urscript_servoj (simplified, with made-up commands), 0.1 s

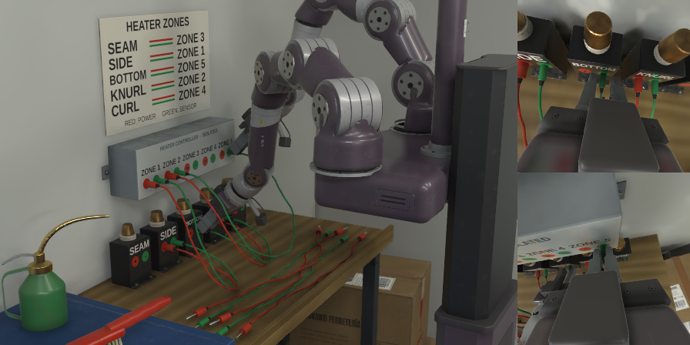R joints 4 31 25 106 -9 -27 4, 567 -212 241, 70 2 -72, 3 -100 0, 9. L joints -36 66 24 73 51 -32 -19, 557 -54 75, 70 0 -72, 0 -100 0, 28. Torso joints 870. Base. Camera -485 1351 680, 51 -82 -26, -85 -53 -1
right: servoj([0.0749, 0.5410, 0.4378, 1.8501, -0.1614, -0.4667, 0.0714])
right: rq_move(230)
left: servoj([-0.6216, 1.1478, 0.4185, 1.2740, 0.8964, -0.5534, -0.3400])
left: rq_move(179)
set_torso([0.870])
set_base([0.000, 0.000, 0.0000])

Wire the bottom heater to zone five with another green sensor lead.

right: servoj([0.0754, 0.5412, 0.4381, 1.8506, -0.1636, -0.4664, 0.0736])
right: rq_move(178)
left: servoj([-0.6331, 1.1170, 0.4367, 1.3029, 0.8904, -0.5666, -0.3204])
set_base([0.000, 0.000, -0.0004])
